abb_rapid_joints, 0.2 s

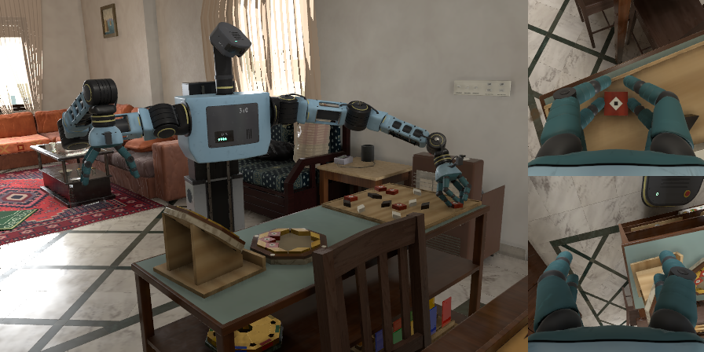R joints 129 98 -104 112 -85 115 106, 337 -463 1061, 0 0 -100, 0 100 0, 112, tips 19 -66 131, 19 66 131, -19 66 131, -19 -66 131. L joints 76 71 -102 41 -39 46 -152, 546 635 857, 59 -11 -80, -19 -98 -1, 15, tips 19 17 129, 19 -14 128, -19 -23 131, -19 24 130. Torso joints 674. Base. Camera 1610 -652 1342, -87 44 -24, 46 89 -4
T_ROB_R: MoveAbsJ [129.2,98.3,-103.6,112.4,-85.1,115.4,105.9], vmax, fine, tool0;
T_ROB_R: g_MoveTo 111.7;
T_ROB_R: Set_thumb [18.6,-65.9,131.1];
T_ROB_R: Set_index [18.6,65.8,131.2];
T_ROB_R: Set_middle [-18.6,65.8,131.2];
T_ROB_R: Set_ring [-18.6,-65.8,131.2];
T_ROB_L: MoveAbsJ [76.4,70.6,-102.3,41.4,-39.4,46.3,-151.7], vmax, fine, tool0;
T_ROB_L: g_MoveTo 15.0;
T_ROB_L: Set_thumb [18.6,17.2,129.0];
T_ROB_L: Set_index [18.6,-14.0,128.3];
T_ROB_L: Set_middle [-18.6,-23.3,130.6];
T_ROB_L: Set_ring [-18.6,23.7,130.4];
Set_torso [674.3];
Set_base [0.0,0.0,0.0];

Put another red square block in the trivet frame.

T_ROB_R: Set_thumb [18.6,-65.8,131.2];
T_ROB_R: Set_index [18.6,65.7,131.2];
T_ROB_R: Set_middle [-18.6,65.7,131.2];
T_ROB_R: Set_ring [-18.6,-65.7,131.2];
T_ROB_L: MoveAbsJ [78.7,71.9,-102.7,43.2,-41.7,47.1,-149.8], vmax, fine, tool0;
T_ROB_L: g_MoveTo 26.8;
T_ROB_L: Set_thumb [18.6,23.0,130.9];
T_ROB_L: Set_index [18.6,-23.2,131.3];
T_ROB_L: Set_middle [-18.6,-23.2,131.6];
T_ROB_L: Set_ring [-18.6,23.5,131.4];
Set_base [0.0,0.1,0.0];
